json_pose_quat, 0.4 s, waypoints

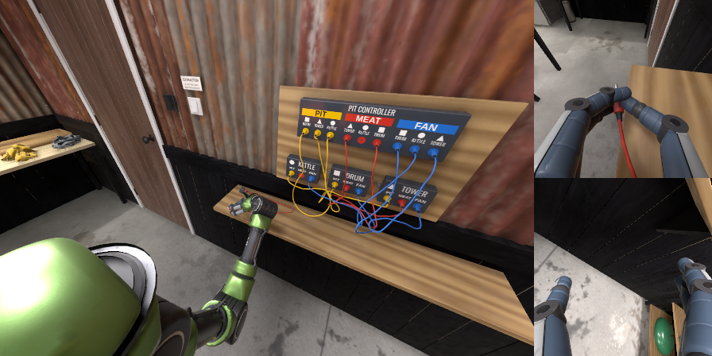R 383 -244 737, 85 -24 -47, 23 -63 74, 126, tips 0 -75 146, 12 74 147, -12 74 147. L 586 468 923, -11 85 -52, 99 9 -6, 0, tips 0 5 142, 12 1 142, -12 -14 148. Base. Head 27 34. Camera 111 41 1515, 73 38 -57, 46 -89 0
{"right": {"position": [0.383, -0.244, 0.737], "rotation": [0.307, 0.803, 0.300, 0.414], "gripper": 0.126, "thumb": [0.000, -0.075, 0.146], "index": [0.012, 0.074, 0.147], "middle": [-0.012, 0.074, 0.147]}, "left": {"position": [0.586, 0.468, 0.923], "rotation": [0.378, -0.597, -0.636, -0.311], "gripper": 0.000, "thumb": [0.000, 0.005, 0.142], "index": [0.012, 0.001, 0.142], "middle": [-0.012, -0.014, 0.148]}, "base": [0.000, 0.000, 0.000], "head": [0.478, 0.600]}

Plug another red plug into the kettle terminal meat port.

{"right": {"position": [0.383, -0.244, 0.738]}, "left": {"position": [0.569, 0.457, 0.965], "rotation": [0.227, -0.672, -0.613, -0.349], "thumb": [0.000, -0.015, 0.131], "index": [0.012, 0.014, 0.135], "middle": [-0.012, 0.018, 0.130]}}
